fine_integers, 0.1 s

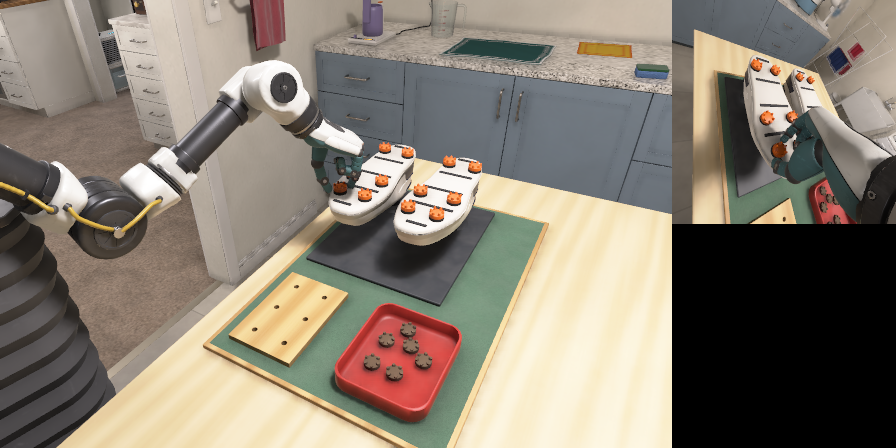R 586 -259 1015, -1 0 -100, 91 -42 0, 16, tips 15 25 124, 15 69 126, 7 44 68, -10 40 61, -21 40 54. Base. Camera 66 -824 1445, 55 62 -56, 73 -69 -4
58630,-25912,101477,-26425,-16983,105,1571,1484,2545,12386,1521,6864,12563,684,4369,6835,-970,4025,6109,-2144,3982,5448,0,0,0

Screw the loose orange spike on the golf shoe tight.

58685,-26021,101523,-21235,-23156,97,1638,1481,2442,12486,1520,6863,12560,584,4369,7035,-970,4025,6309,-2044,3782,5748,-9,-8,0
